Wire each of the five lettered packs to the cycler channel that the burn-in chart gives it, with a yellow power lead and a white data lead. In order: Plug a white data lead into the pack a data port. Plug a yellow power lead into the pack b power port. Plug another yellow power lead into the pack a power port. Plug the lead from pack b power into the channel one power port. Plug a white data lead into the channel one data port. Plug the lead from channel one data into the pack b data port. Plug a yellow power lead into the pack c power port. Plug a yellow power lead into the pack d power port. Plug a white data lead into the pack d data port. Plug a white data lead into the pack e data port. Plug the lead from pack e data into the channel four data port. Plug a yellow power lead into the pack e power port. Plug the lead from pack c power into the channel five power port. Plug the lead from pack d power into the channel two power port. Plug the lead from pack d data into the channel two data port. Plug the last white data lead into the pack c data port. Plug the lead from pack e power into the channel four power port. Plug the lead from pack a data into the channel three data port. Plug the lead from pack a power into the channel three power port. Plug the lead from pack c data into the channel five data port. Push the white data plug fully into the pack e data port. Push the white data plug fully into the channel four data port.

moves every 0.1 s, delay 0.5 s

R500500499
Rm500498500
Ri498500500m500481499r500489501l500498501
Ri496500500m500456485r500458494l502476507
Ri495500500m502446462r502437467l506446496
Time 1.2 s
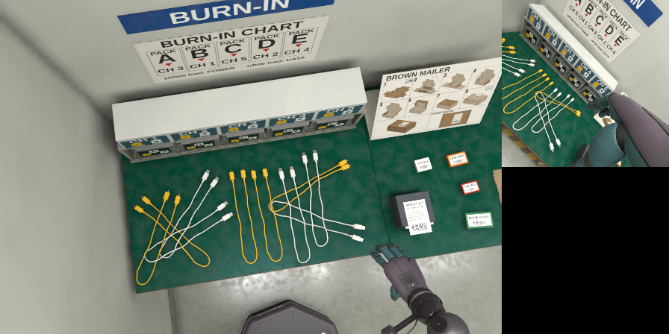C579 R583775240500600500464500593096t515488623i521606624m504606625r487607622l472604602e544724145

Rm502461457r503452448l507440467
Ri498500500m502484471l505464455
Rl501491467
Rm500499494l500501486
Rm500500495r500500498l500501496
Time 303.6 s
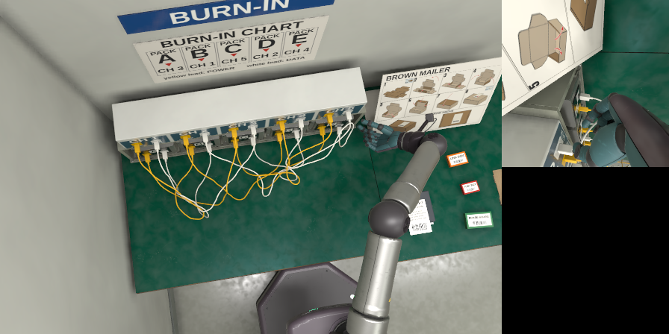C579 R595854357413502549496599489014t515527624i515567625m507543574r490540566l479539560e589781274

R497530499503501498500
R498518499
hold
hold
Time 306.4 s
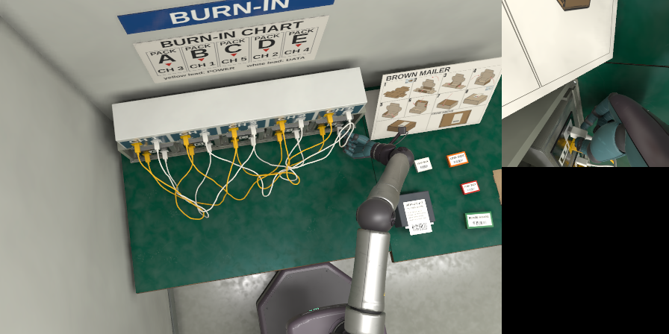C579 R583879359414500551500600500002t515535624i515562626m507543574r490540566l479539560e584794277

R502499501499492501500t504529487i506471486m500500497r500500497l500500498
R502498503498493502500t503529486m500500497r500500497l500500498
R500498504497496502500m500500497r500500497l500500498
R498497506496499502500t504529486i506471486m500500497l500501498
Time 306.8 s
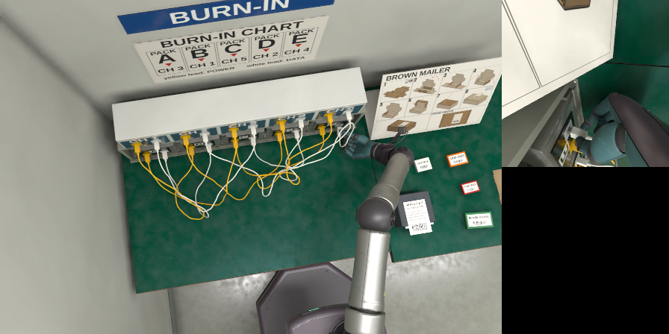C579 R583879359414500551500600500000t515536624i516560625m507543570r490540563l479539557e584794277

R497497507496500502500m500500497r500501498l500501498
R497496508496500502500
R496496509497500502500t506527487i506470485m500501498l500501499
R495496510497500502500r499501499l500501499
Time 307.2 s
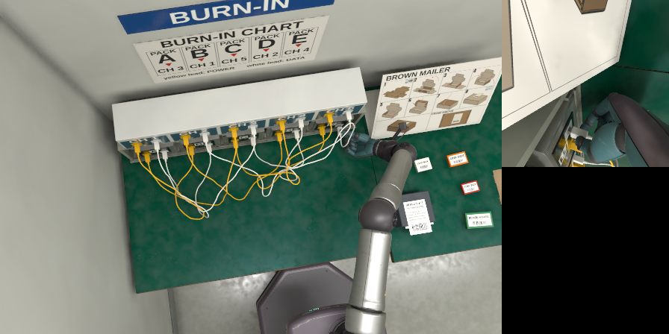C579 R583879360410500544498600497000t515537623i516560625m507544567r490540559l479540554e588799277

R495495510498501502500
R495495509
Rt506527487r500502499
hold
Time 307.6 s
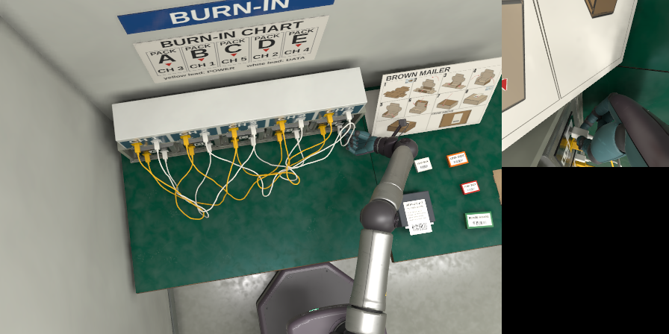C579 R584879361410501544496600491000t513538623i516560625m507544563r491541557l479541552e589802276

hold
R495496504
R496497504
R496498505
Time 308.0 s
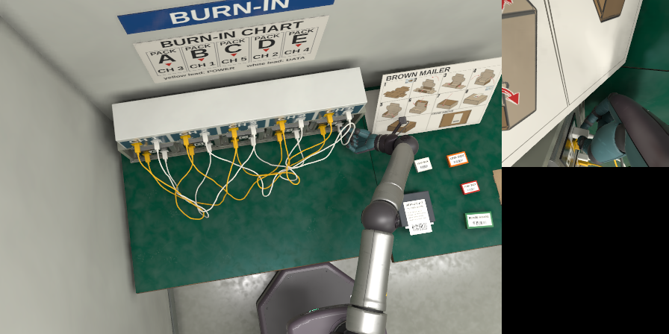C579 R584879363410501545495599489000t512539623i515561625m507545563r490543556l478542551e590804276

R496498506
R496498507
R495498509
hold
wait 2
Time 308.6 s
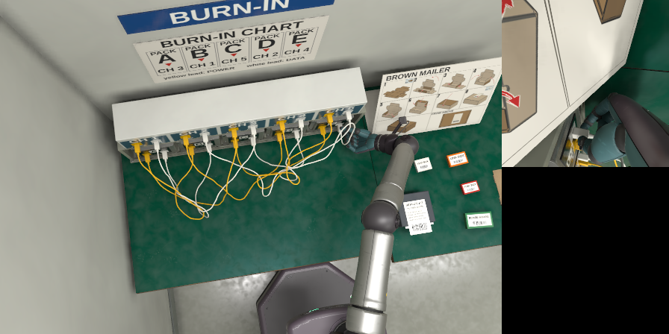C579 R584879363410500544495599489000t512539623i515561625m507545563r490543556l478542551e591805276

R495497503503500499500
R496498500505500498500
R496498498506500498500
R497498496506500498500
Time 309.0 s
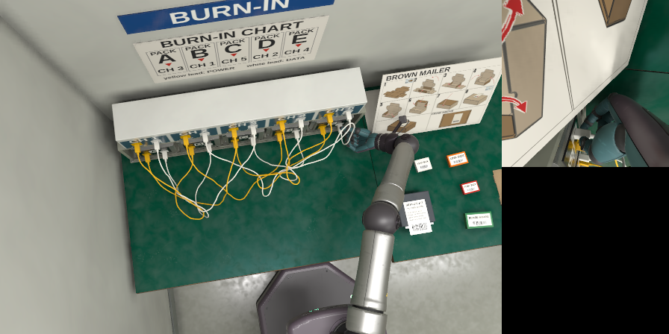C579 R584879364410500544495599489000t509539622i515561625m507545563r490543556l478542551e592806276

R497498495505500498500e490491502
R497498494505500498500
Rt505527487
R498499496
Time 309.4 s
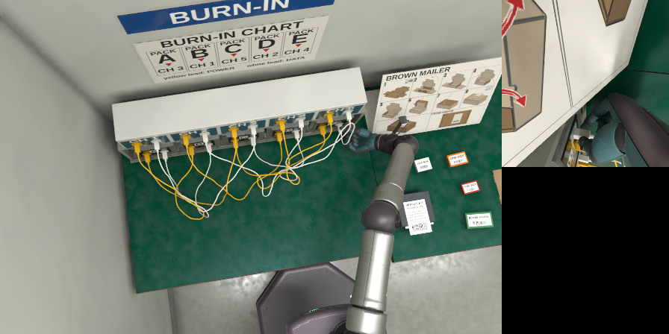C579 R584879363410500544496600492000t511539622i516560625m507545563r490543556l478542551e590804276

hold
hold
hold
R500499497t503527487
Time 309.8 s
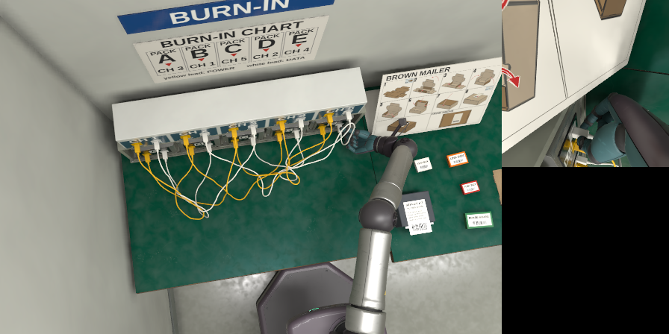C579 R583879362410500544499600498000t513538623i516560625m507545563r490543556l478542551e588801277

R500499496
R501499496
R501499496
R501499496
hold
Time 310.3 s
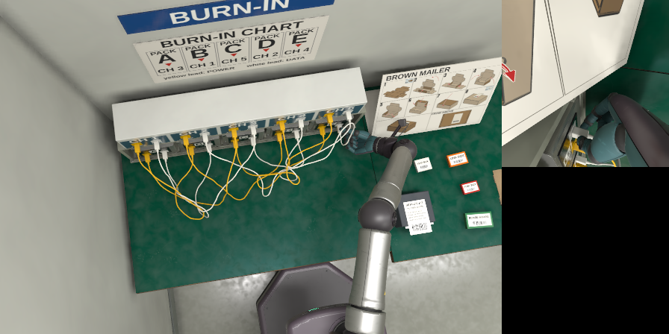C579 R583879362410500544499600498000t513538623i516560625m507545563r490543556l478542551e588800277

hold
R500499499t502527487
R499499503
R499499505
R498499507
hold
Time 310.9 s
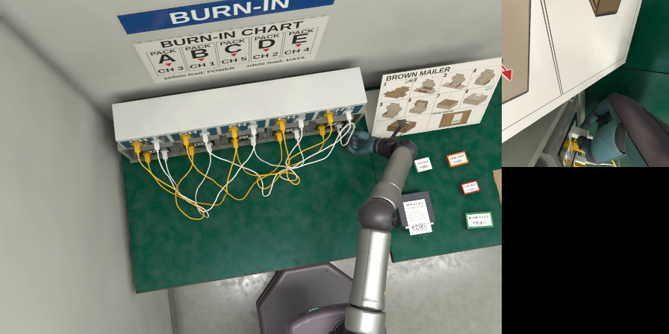C579 R583879361410500544499600498000t513538623i516561625m507545563r490543556l478542551e587800277

hold
hold
R497498503
hold
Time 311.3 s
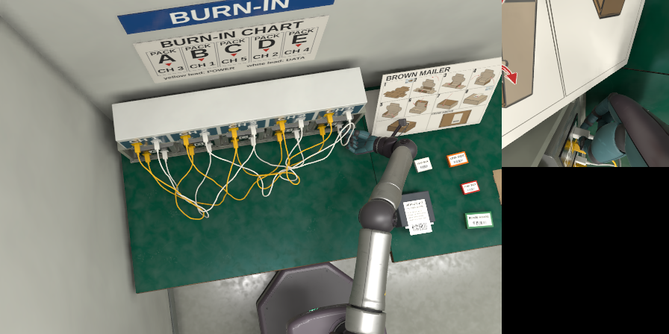C579 R584879362410500544499600498000t510539623i515561625m507545563r490543556l478542551e588802277

Rt503520492i505476490
R499498500t501507498i502491498
R500499498500500500500t500499500i500501500
Rt500497500i500503500
R501499497t500495500i500504500
R508498493t503491501i500506500m500499505r500498503l500499501
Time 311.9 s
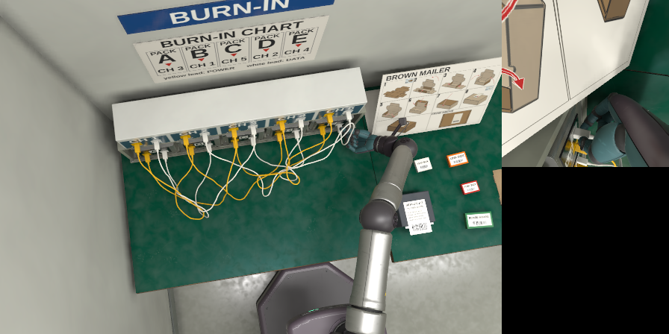C579 R584880363410500544499600497000t510538623i515561625m507545563r490543556l478542551e589802276

R518496486t504492501i500503500m500499504r500497504l501498505
R528490478t504495501m499499507r500500505l500499504
R532482470m499500506r500499503l500499503
R532469464m500500505r500500502l500500502e506464496
R527458460m500500502r500500502e499455494
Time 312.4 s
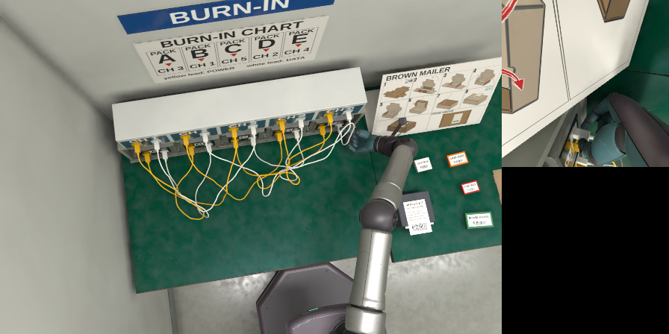C579 R584880363410500544499600497006t510533623i515565626m507545563r490543556l478542551e589802277

R521447461501500498500m500500502r500500502l501500502e492445491
R513441465501500495500r500500502e484440488
R503435473503500486500r500500502l500500502e467433484
R494433481505500476500r500500502e449429477
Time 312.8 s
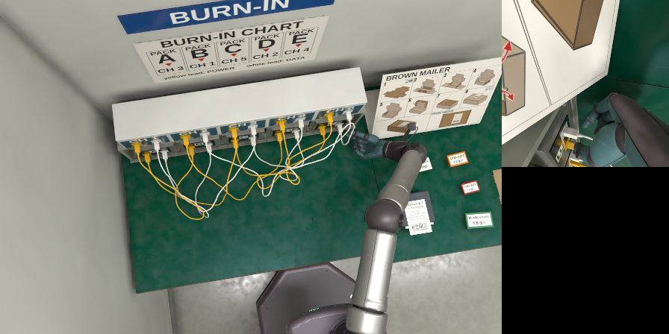C579 R594876355410500544499600497013t514527624i515567626m506543571r490541561l478540556e592793275

R487434488507500469500l500500501e438431470
R484438491507500467500r500499501e434439464
R478447493507500466500e432449460
R471455495507501466500e430459456
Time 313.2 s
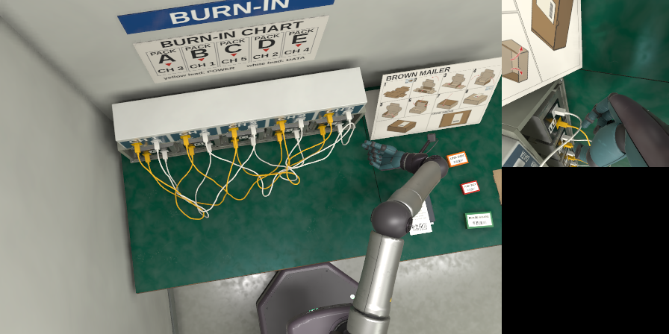C579 R601857342411503545503600498013t514527624i515567626m506543573r490541564l479539558e587772271

R462468498507501466500e428470454
R455478499507501466500e427482454
R451487500507501465500e426495455
R449491501508501465500e422510456
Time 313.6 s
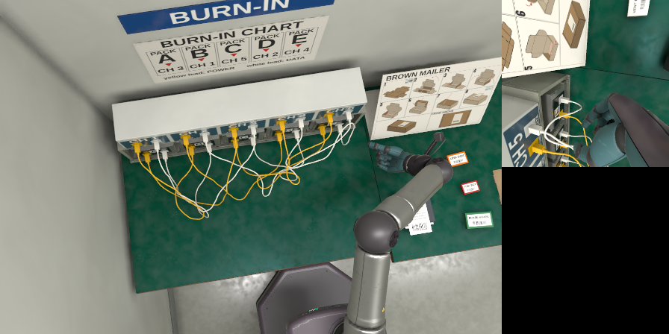C579 R597836337417531547538592505013t514527624i515567626m506543574r490540566l478539559e564749260

R446493501508501465500e418528457
R444494503508501466500e413549458
R439498507508501466500e411574460
R437504513509500467500e419595465
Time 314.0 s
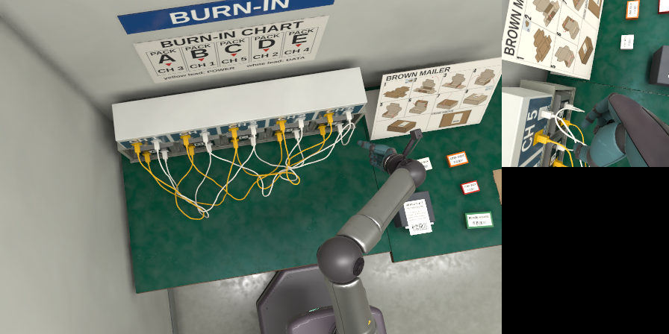C579 R585827336436558551572569511013t514527624i515567626m506543574r490540566l478539559e539741244

R441513520507500474500e440596476
R450519523506500482500
R463521523503500491500
R473518518
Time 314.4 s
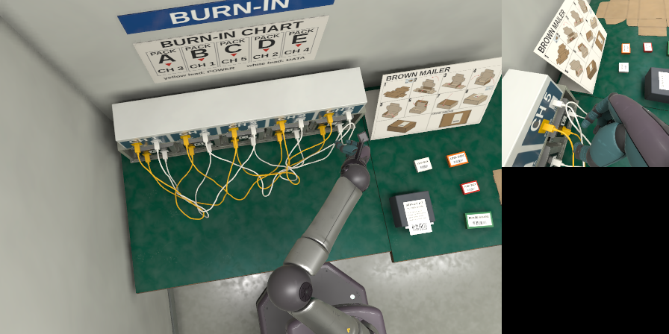C579 R568826337465574557594532515013t514527624i515567626m506543574r490540566l478539559e510755229

R485511511
R493505504
hold
hold
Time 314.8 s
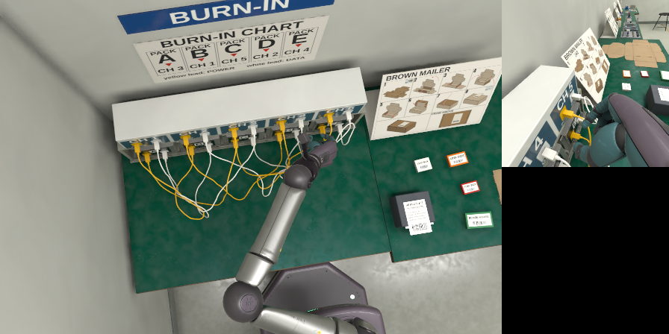C579 R549831344489577563599502516013t514527624i515567626m506543574r490540566l478539559e494785224

hold
hold
hold
R502499499
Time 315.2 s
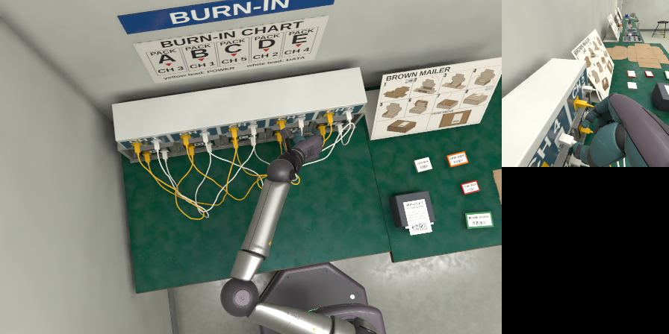C579 R543835348490577563599500516013t514527624i515567626m506543574r490540566l478539559e494789225

hold
hold
R502499500
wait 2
R501499499
R501502501
R500509506500501500500
R499516512
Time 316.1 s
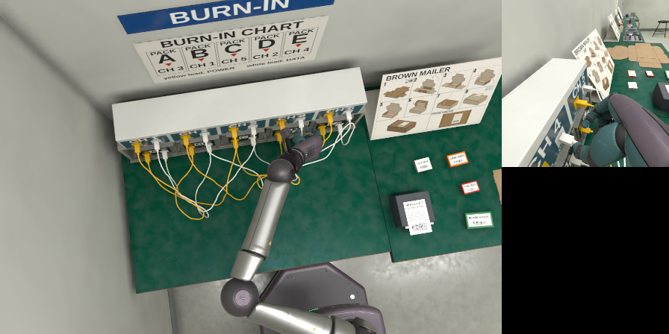C579 R543835348489577563599500516013t514527624i515567626m506543574r490540566l478539559e494789225

R498520515
R498519515501501500500t501505500i500495500
R499516512
R500511508i500494500
Rt500503500i500494500
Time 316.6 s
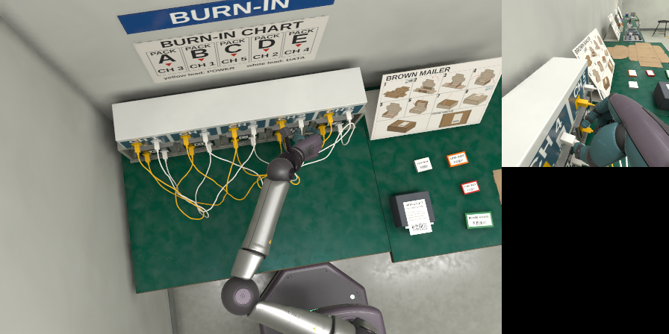C579 R543838350490577563599500515013t514527624i515567626m506543574r490540566l478539559e494791227

Rt500503500i501494500
Rt500499500i500498499
Rt500505498i501493497r500500499
Rt501511497i502488496m500500497r500500497l501500498
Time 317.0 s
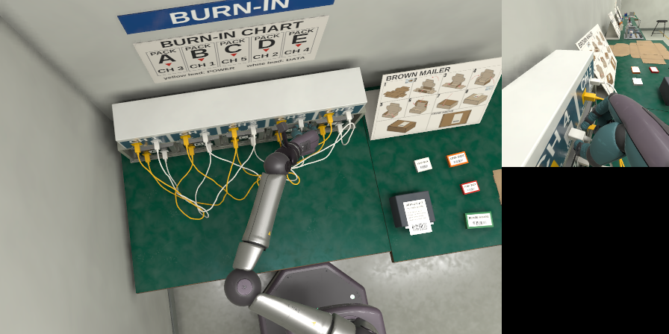C579 R542844355491576564599500514006t515531624i516562626m506543574r490540566l478539559e496797231

Rt501515496i502485495
Rt501514496m500500497r500500497l501500497
R501499499500501501500t502522492i504478491m500500497r500500497
R501499499500502503500t503529487i506470485m500500497r500500497l500500498
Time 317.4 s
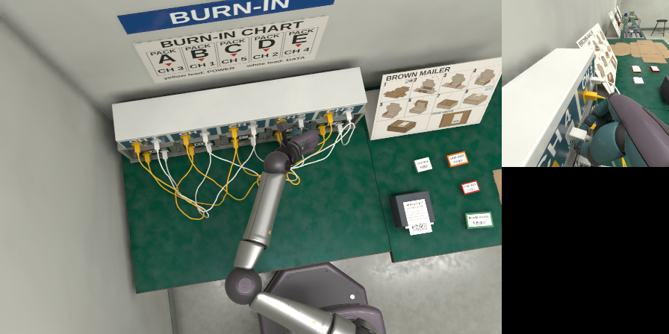C579 R542844356491576564599500514005t515532624i516560625m506543574r490540566l478539559e496797232

R500498500500503505500t503529487m500500497r500500497l500500498
R500498502t503530486i506469484m500500497r500500497l500501498
R499498503499502503500m500500497r500501497l500501498
R498499505499502503500m500500497l500501498
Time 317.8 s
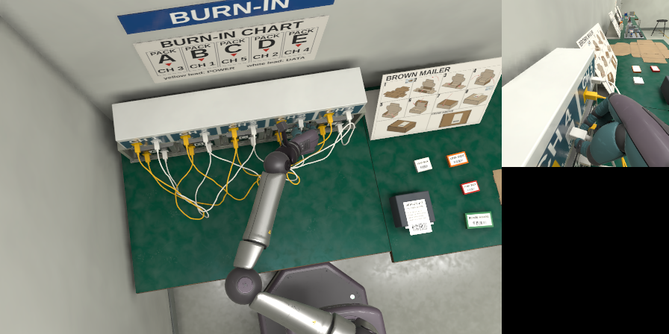C579 R542844356491576564599500514003t515533624i516559625m506544570r490540562l479539556e496797232

R498499506
R498499507500501502500t506529487m500501498r499501499l500501498
R498499507501501501500
hold
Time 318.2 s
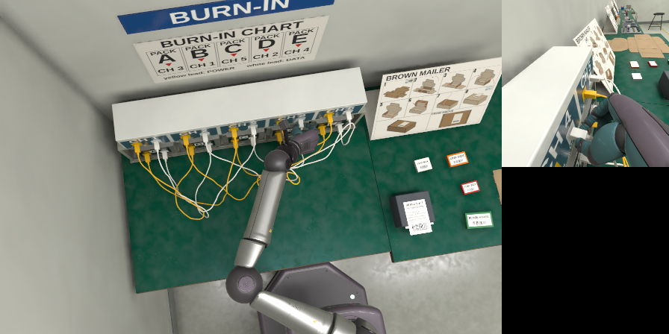C579 R542844356490576564599505511002t514534624i516559625m507544566r490540558l479540553e497796233

Rt508528487r500502499
hold
hold
R499499502t505515495i503483494
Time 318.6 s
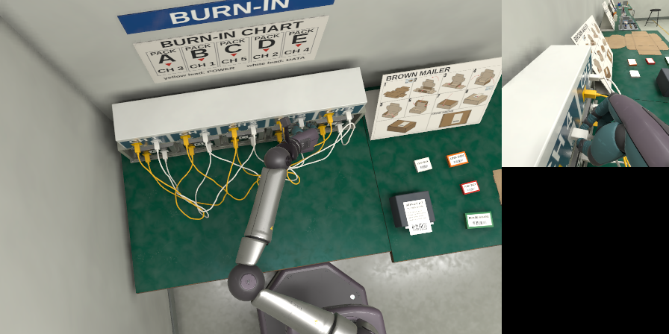C579 R542844357490577563599507508002t512535623i516559625m507545564r490541557l478542551e498796235

R501499499500500500500t500500501i500499500r500499500
Rt500498500i500502500
R502498498t500496500i500503500
R503492492t501491500i499509499m500500502r500499502l500499501e496498492
R504485482t502491500m500499505r500499504l500499503
R505478471t503495501i500505500m500499504l501497504
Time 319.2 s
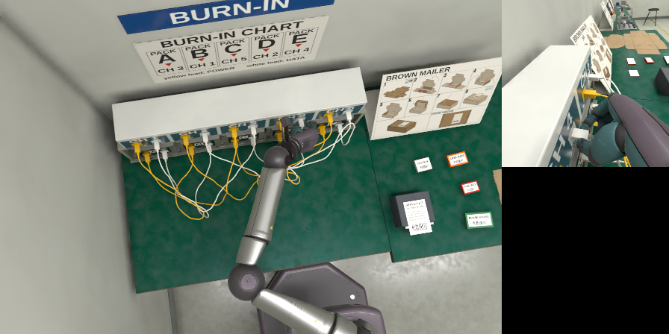C579 R542844357490576564599507507002t512535623i515560626m507545563r490543556l478542551e498796234

R507474462m500498505r500499506l501499505
R509472453m500498504
R510473446m500499504r500500504l500499503
R511475441r500500502l500500502e489476451
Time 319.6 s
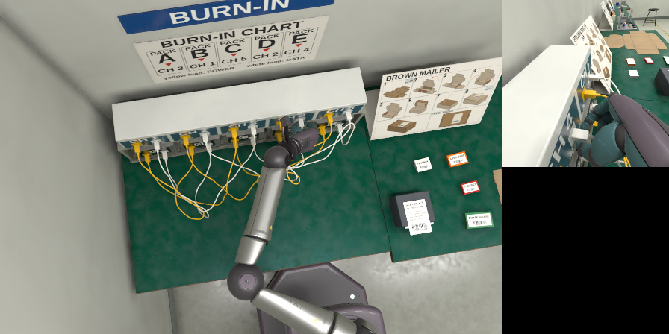C579 R542843355490577563599507507013t512528624i515567625m507545565r490541557l478541551e496795232

R511476439r500500502l500500502e491479448
R511477439m500501501
R511478441
R510480446m499501501
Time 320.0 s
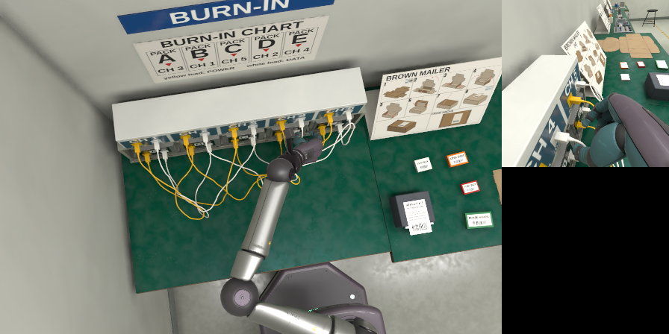C579 R544834342490577564599507507016t515525625i515570626m507542571r490540564l479539557e492785219

R509482452m499501501
R507486462m500501501
R506489471
R504493483
